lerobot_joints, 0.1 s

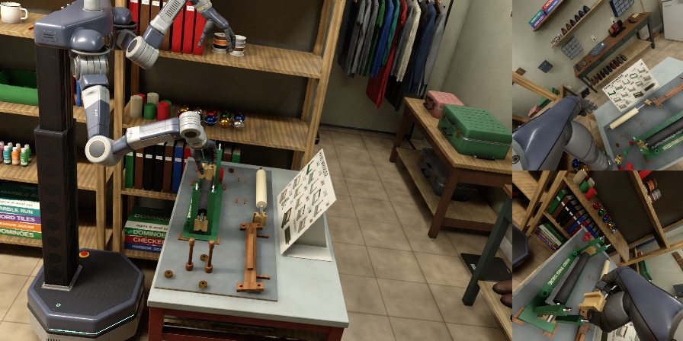R joints 58 47 -48 83 74 -97 -85, 497 -293 283, 26 -1 -96, 6 100 1, 26, tips 15 25 124, 21 66 125, 4 66 125, -13 64 122, -28 63 109. L joints -59 98 34 80 -74 -111 -14, 482 16 636, 0 0 -100, -100 0 0, 96, tips 15 12 123, 21 -106 124, 4 -106 125, -13 -107 122, -28 -104 102. Torso joints 748. Base. Camera 579 -1859 1114, 6 89 -46, 99 1 14
{"right_j1.pos": 57.9, "right_j2.pos": 46.8, "right_j3.pos": -48.2, "right_j4.pos": 83.1, "right_j5.pos": 74.1, "right_j6.pos": -96.9, "right_j7.pos": -85.4, "right_grip.pos": 27, "right_thumb_x.pos": 14.6, "right_thumb_y.pos": 24.9, "right_thumb_z.pos": 124.2, "right_index_x.pos": 21.0, "right_index_y.pos": 65.7, "right_index_z.pos": 125.4, "right_middle_x.pos": 3.9, "right_middle_y.pos": 65.6, "right_middle_z.pos": 125.0, "right_ring_x.pos": -12.8, "right_ring_y.pos": 64.3, "right_ring_z.pos": 121.7, "right_little_x.pos": -27.9, "right_little_y.pos": 62.6, "right_little_z.pos": 109.1, "left_j1.pos": -59.5, "left_j2.pos": 98.1, "left_j3.pos": 34.0, "left_j4.pos": 79.9, "left_j5.pos": -74.0, "left_j6.pos": -111.1, "left_j7.pos": -14.3, "left_grip.pos": 100, "left_thumb_x.pos": 15.1, "left_thumb_y.pos": 12.0, "left_thumb_z.pos": 123.1, "left_index_x.pos": 21.1, "left_index_y.pos": -105.7, "left_index_z.pos": 124.2, "left_middle_x.pos": 4.0, "left_middle_y.pos": -106.2, "left_middle_z.pos": 125.3, "left_ring_x.pos": -12.5, "left_ring_y.pos": -106.9, "left_ring_z.pos": 121.5, "left_little_x.pos": -28.1, "left_little_y.pos": -104.4, "left_little_z.pos": 102.2, "t1.pos": 747.8, "forward.pos": 0.0, "left.pos": 0.0, "turn_left.pos": 0.0}

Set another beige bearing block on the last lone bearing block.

{"right_j1.pos": 58.0, "right_j2.pos": 48.3, "right_j3.pos": -48.0, "right_j4.pos": 78.1, "right_j5.pos": 75.0, "right_j6.pos": -98.3, "right_j7.pos": -91.7, "right_grip.pos": 11, "right_thumb_x.pos": 14.7, "right_thumb_y.pos": 39.0, "right_thumb_z.pos": 120.7, "right_index_x.pos": 20.8, "right_index_y.pos": 58.8, "right_index_z.pos": 123.5, "right_middle_x.pos": 4.2, "right_middle_y.pos": 63.0, "right_middle_z.pos": 124.0, "right_ring_x.pos": -12.6, "right_ring_y.pos": 62.1, "right_ring_z.pos": 121.1, "right_little_x.pos": -27.8, "right_little_y.pos": 63.3, "right_little_z.pos": 109.1, "left_j1.pos": -59.4, "left_j2.pos": 98.2, "left_j3.pos": 34.0, "left_j4.pos": 79.9, "left_j5.pos": -74.0, "left_j6.pos": -111.2, "left_j7.pos": -14.4, "left_grip.pos": 100, "left_thumb_x.pos": 15.1, "left_thumb_y.pos": 12.0, "left_thumb_z.pos": 123.1, "left_index_x.pos": 21.1, "left_index_y.pos": -105.7, "left_index_z.pos": 124.2, "left_middle_x.pos": 4.0, "left_middle_y.pos": -106.2, "left_middle_z.pos": 125.3, "left_ring_x.pos": -12.5, "left_ring_y.pos": -106.9, "left_ring_z.pos": 121.5, "left_little_x.pos": -28.1, "left_little_y.pos": -104.4, "left_little_z.pos": 102.2, "t1.pos": 747.7, "forward.pos": 0.0, "left.pos": 0.0, "turn_left.pos": 0.0}
